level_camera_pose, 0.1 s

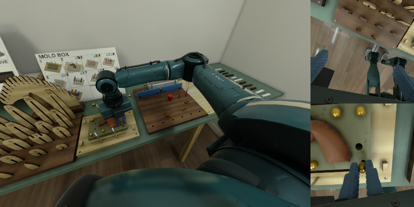R -153 385 289, 0 100 0, 86 0 51, 12. L -490 135 96, 0 100 0, 85 0 52, 110. Base. Head -31 43. Camera 433, 0 68 73, 100 0 0
R462596322500600500586500551012 L377534274500600500585500552110 B500500500 E500500

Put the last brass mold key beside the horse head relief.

R462597323500600500586500551000 E501500
